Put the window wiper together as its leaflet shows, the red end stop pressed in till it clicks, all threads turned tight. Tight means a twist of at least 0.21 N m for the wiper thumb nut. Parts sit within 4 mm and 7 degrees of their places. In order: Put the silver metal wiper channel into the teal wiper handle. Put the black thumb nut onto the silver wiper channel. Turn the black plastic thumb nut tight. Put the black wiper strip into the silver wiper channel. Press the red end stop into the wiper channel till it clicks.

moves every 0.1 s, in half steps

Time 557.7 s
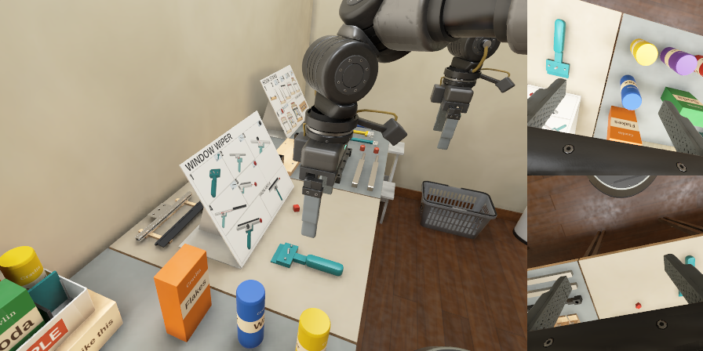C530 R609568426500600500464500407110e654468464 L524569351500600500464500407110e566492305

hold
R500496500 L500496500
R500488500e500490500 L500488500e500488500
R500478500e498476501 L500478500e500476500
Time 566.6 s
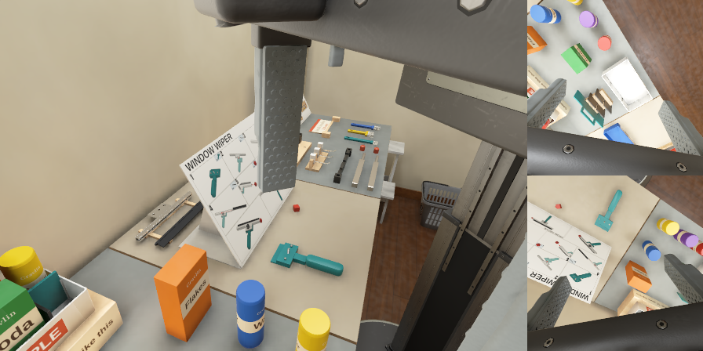C530 R523517388500600500535500406110e531418447 L509518276500600500535500406110e572442269

hold
hold
R485502499500512500460e480512503 L505522521498508501460
R466506495499524498460e461524503 L511546543499518503460
R451510494499532496460e458528502 L515568562500524506460
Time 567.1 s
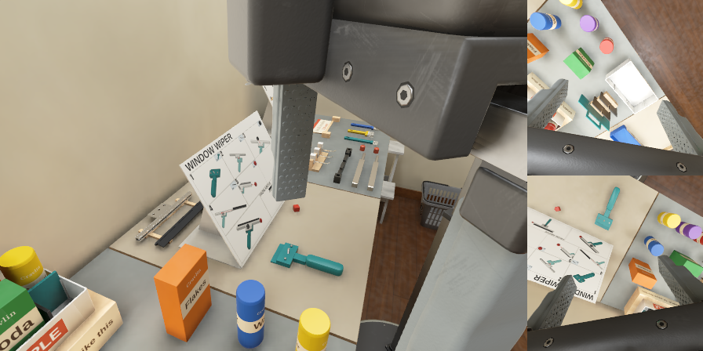C530 R520517388500600500527500404098e527420447 L510522280499600499529500404106e571443268

R444512492499536496460 L515578569503524509460
R442514490497540497461 L518584572507522514468
R444514490497540499500 L523584573510522518500
R445514489499540498500 L527584571513520521500e505552458
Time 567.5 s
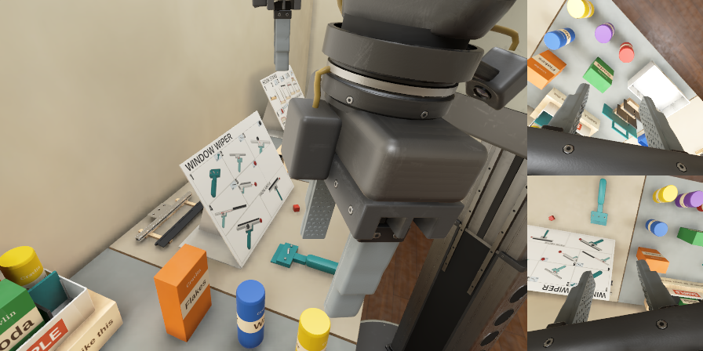C530 R507521386503600498498498400044e520425447 L515541296489599505512506401060e572452260

R445514489499540498500 L527584573516518522500e502556461
R443516488497540499500 L525584574516514522500e495562466
R441518489497540499500e466532495 L525584572516514522500e488568472
R442518490497540497500e461540497 L525584574516514522500
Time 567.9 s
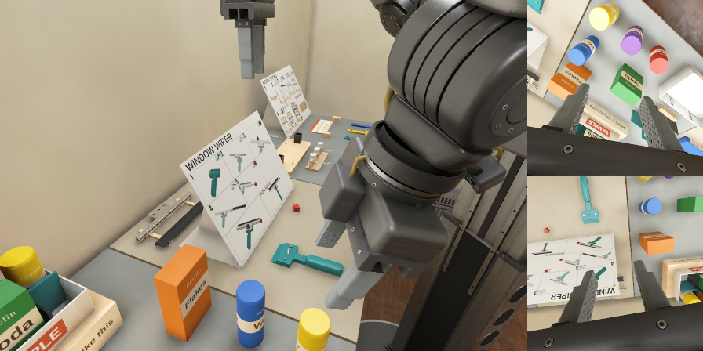C530 R495524384504600496469497405044e514431445 L520558311475595517499518402060e570464254

R444518490497538497500e463538496 L525582572514512523500
R445520489497538499500 L525580574515512525500
R447522489497538499500 L527580573513512525500
R447522489497540499500e467542497 L530580574512510523500
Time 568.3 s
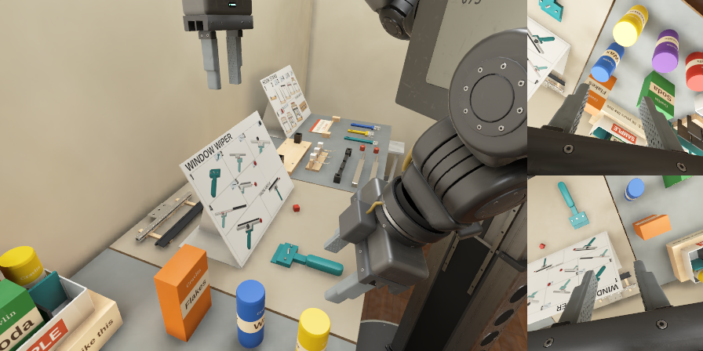C530 R484528382504600493444496417044e508438443 L526575326461588529487526404060e565482251

R449522488496540499500e466546499 L528578575510510522500
R448524490495540498500 L527576578507510521500
R449526494495540498500 L527574579505510520500
R451526494495538498500 L527572579502508518500
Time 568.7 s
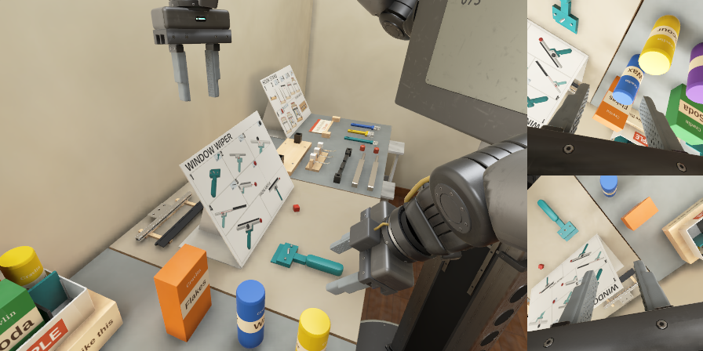C530 R473533380504599488423495436044e501446443 L531590342452580536477528407060e560507254

R456526494496538499500 L528572581500508517500
R456528494496538499500 L529570583496508514500
R459528497496540499500 L527568584494508513500e506626559
R458530502495540498500 L524568589489508510500e500616574
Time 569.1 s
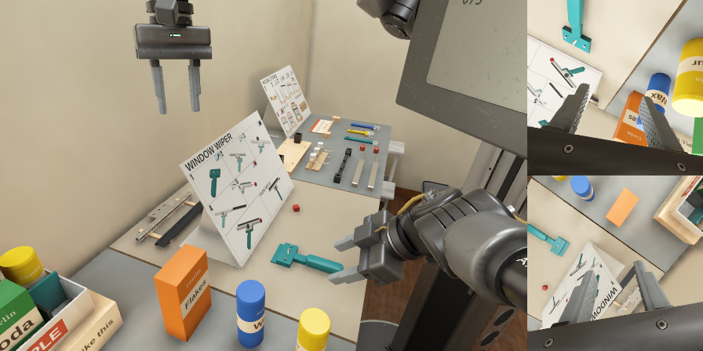C530 R464539379501599485408495460044e497453442 L537605358446576536470523407060e560535264

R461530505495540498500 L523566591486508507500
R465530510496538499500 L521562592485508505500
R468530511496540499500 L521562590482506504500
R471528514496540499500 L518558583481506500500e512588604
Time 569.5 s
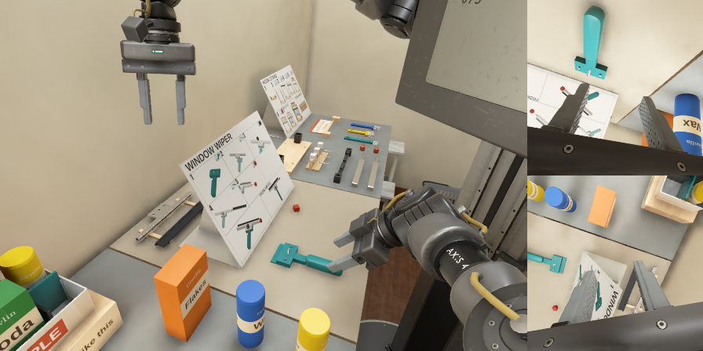C530 R458544381498598482401495484044e494459444 L541616374445578531465512407060e559554284

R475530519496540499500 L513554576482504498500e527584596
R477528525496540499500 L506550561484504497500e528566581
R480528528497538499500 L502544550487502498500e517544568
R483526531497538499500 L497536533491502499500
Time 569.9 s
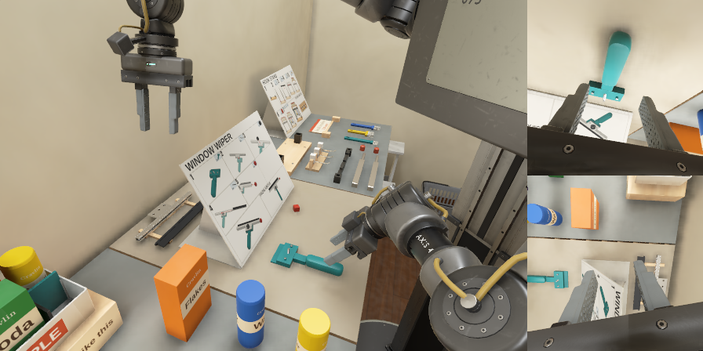C530 R453551386493598481401496515044e492465449 L543627389447582522463501407060e563567301

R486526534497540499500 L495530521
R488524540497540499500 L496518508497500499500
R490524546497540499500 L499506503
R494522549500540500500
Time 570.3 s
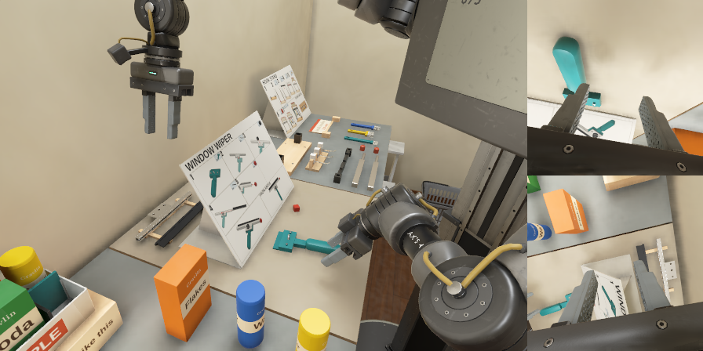C530 R450556395489598482409497542044e491469456 L542631390448583521463500407060e563568306

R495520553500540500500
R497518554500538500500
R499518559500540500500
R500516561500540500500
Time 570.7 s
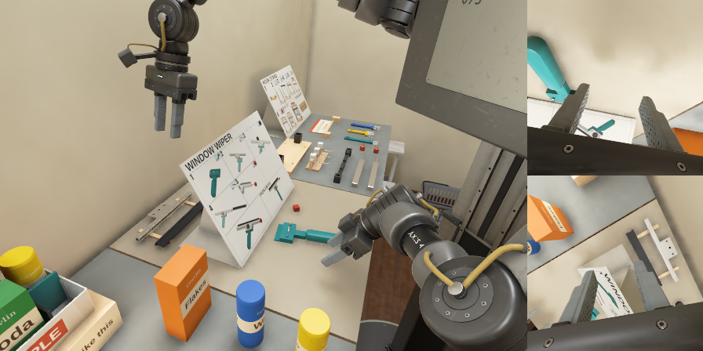C530 R450560406484598486425497566044e491473465 L542630390448583521463500407060e563568305

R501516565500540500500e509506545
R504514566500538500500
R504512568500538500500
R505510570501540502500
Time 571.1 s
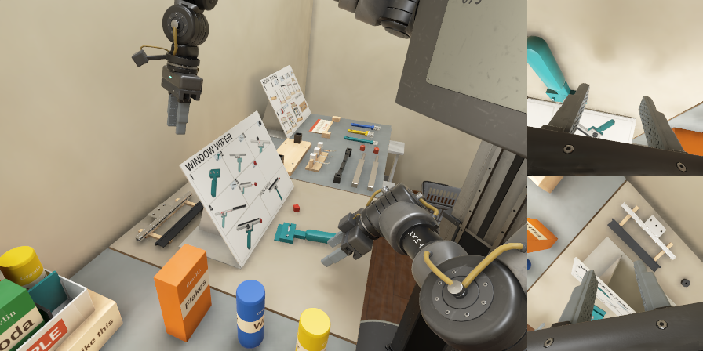C530 R451563418481598490443498582044e494474475 L542630390448583521463500407060e563568305

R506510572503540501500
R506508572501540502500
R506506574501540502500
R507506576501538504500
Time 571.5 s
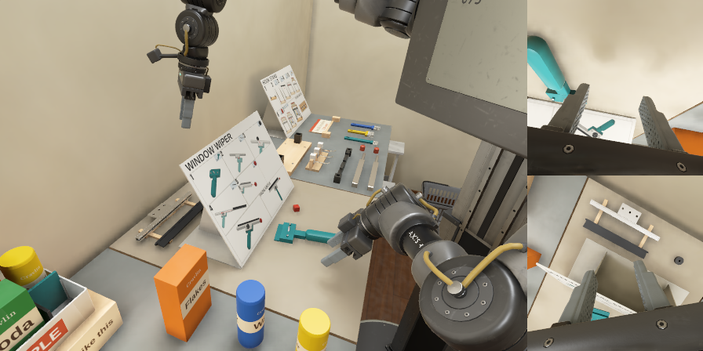C530 R452565435477597497472496596044e497477485 L542630390448583521463500407060e563568305

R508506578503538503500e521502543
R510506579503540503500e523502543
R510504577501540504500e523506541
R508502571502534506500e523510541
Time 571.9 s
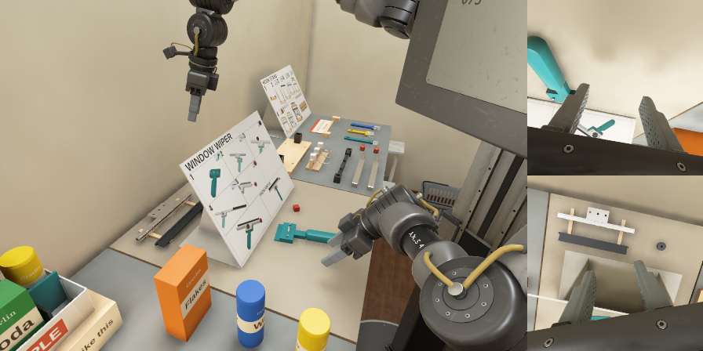C530 R454566451475597505499495600044e502478494 L542630390448583521463500407060e563568305

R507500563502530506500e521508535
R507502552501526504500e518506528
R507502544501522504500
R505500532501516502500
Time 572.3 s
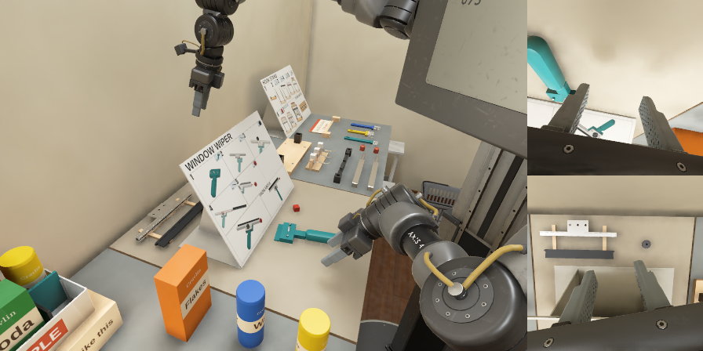C530 R456566461473596510517494598044e506479500 L542630390448583521463500407060e563568305

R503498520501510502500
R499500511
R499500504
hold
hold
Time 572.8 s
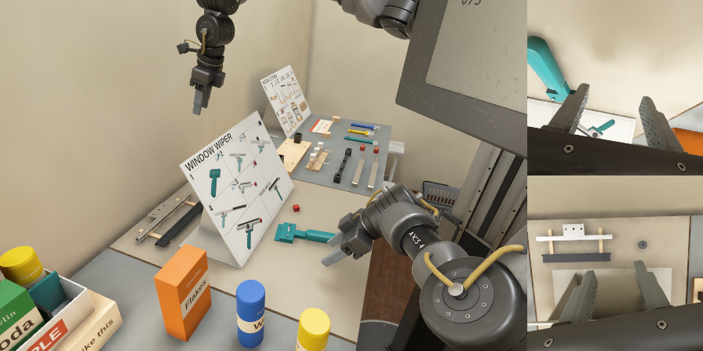C530 R456566464473596511520494598044e507480502 L542630390448583521463500407060e563568305

R502500499
R500502500500500500494 L499498498502502499500
R496512499500490500500 L499492490506508494500
R490522497501480497500 L495486480511512490500
R485534493501470497500 L499482477519518487500
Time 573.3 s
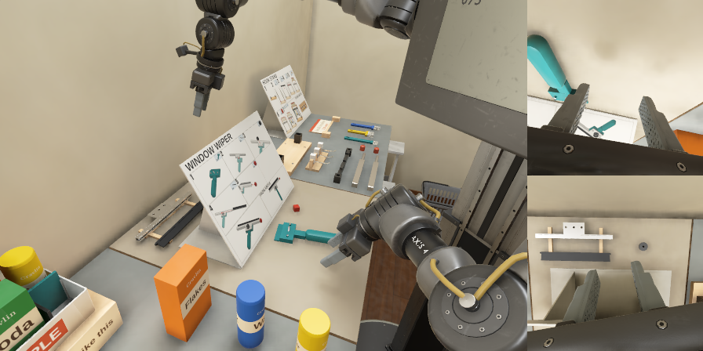C530 R455568464473596510513494599038e507481502 L542629389452584527459505409060e563567300

R482542489501464497500 L502480487524520490500
R481548488501462497500e494534502 L511488519526518502500
R480550486501462497500e490534495 L521498556522510514500
R480552486501462497500e490542495 L529506583510500522500
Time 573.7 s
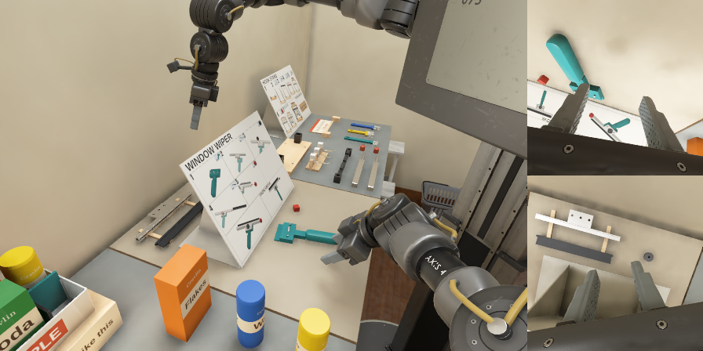C530 R451576461473596504490493599038e505487501 L543627390458579544449519416060e563564292

R477552483502462499500e485540488 L531506595496492520500e499536608
R476558479502462499500e483534481 L524500593485490512500e511544619
R474560475502462499500 L515494581477490501500e535552608
R475562471501462497500 L503496563475492496500e550552589
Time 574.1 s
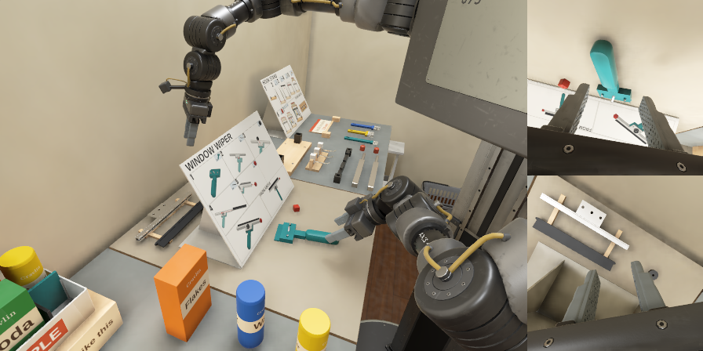C530 R446590457474597498461492592038e502494497 L548627410447577536452508413060e566572314

R474562467501462497500 L496506544479496495500e554544570
R474564467501462497500 L492518526487498494500e537526546
R473564471501462497500 L490522514492498496500e518512528
R474562475501462496500 L492514507
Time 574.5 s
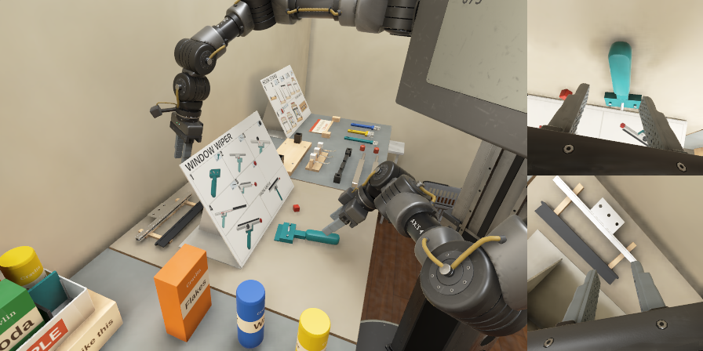C530 R440603451478597492437492578038e496501488 L547630416450582526454500411060e574579324

R477558483501462496500
R482552489501462496500
R484548495498462494500e490546463
R487548500498466494500
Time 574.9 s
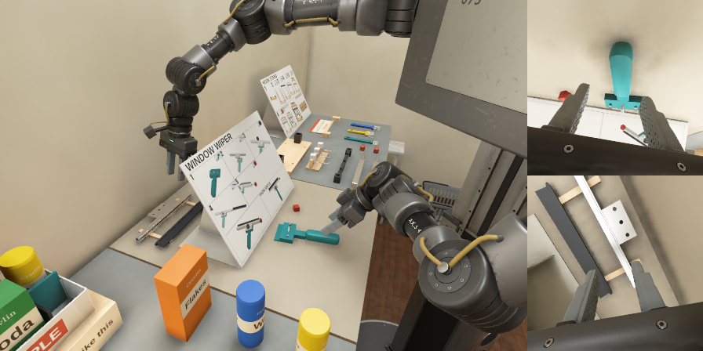C530 R436614448485598487419495558038e492509479 L547630417450582526454500411060e574579325

R489548506498470494500
R491548505497472497500
R494548506497478497500e502552468
R498544505499486498500
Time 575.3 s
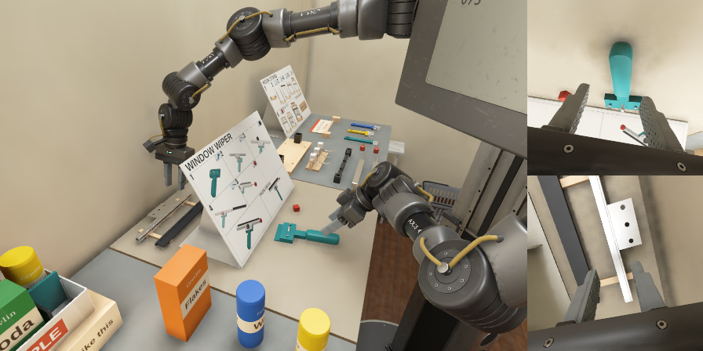C530 R434624449491598483409499541038e491518471 L547630417450582526454500411060e574579325

R499536503
R500520500500498500500
hold
L500500500
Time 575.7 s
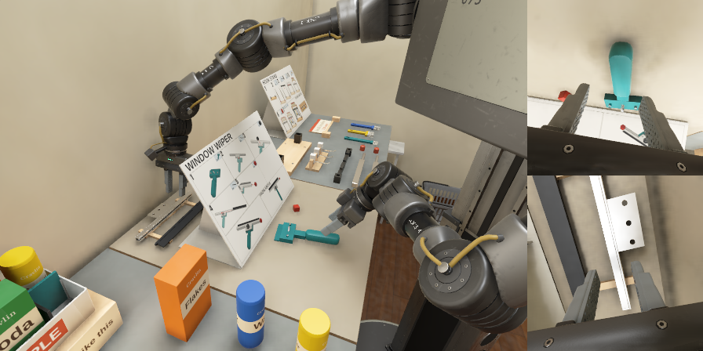C530 R434629450493598482408500538038e492524468 L547630417450582526454500411060e574579325

hold
hold
R499524498 L497522497
R499546496498500501500 L494542494
R501556497 L494548494
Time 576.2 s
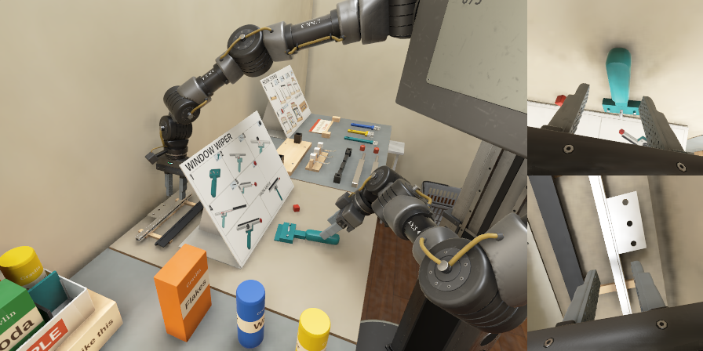C530 R434633449493598482408500538038e492528465 L546634416449582526454500411060e574579325

R497548499 L497540497
R500534500 L500528500
R502520499 L503518501502500499500
R500508500 L503508501
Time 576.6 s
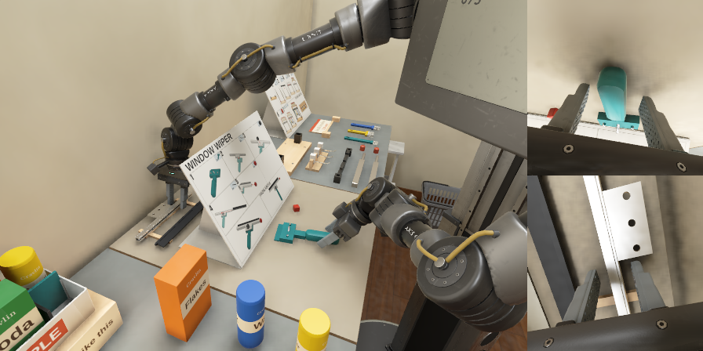C530 R434641449492598481408500538038e494536459 L546641416450582526454500411060e574579326

R500504500
hold
R500500500500502500462 L500500500500500500460
L500500500500500500460
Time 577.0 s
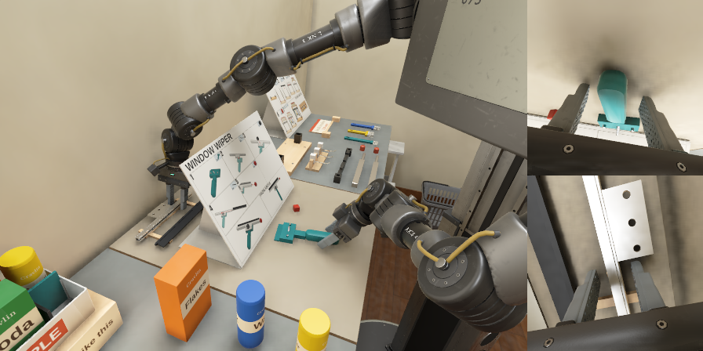C530 R434641449492598481408500538038e494537458 L546641416450582526454501411060e574579326

R500500500500500500500 L500500500500500500460
L502500499500500500460
L502500499500500500460
hold
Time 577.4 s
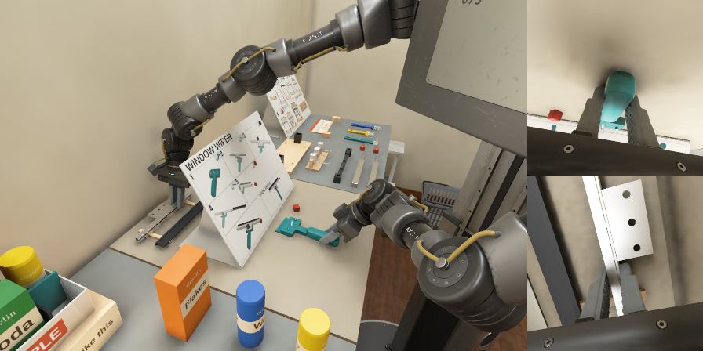C530 R434641449492598481408500539013e494537458 L546641416450582526454501411026e574579326

hold
hold
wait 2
R500482500
R502462499
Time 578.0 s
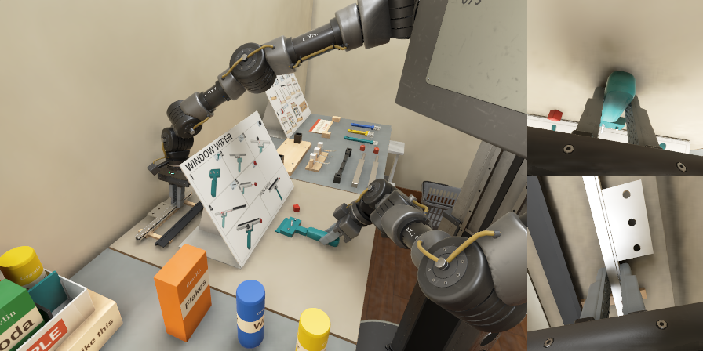C530 R434639449492598482408500539013e494536459 L546641416450582526454501411025e574579326

R502432495498506501500
R509408490498512501500
R516390484496516501500 L502500493
R522386478494520500500 L504500486
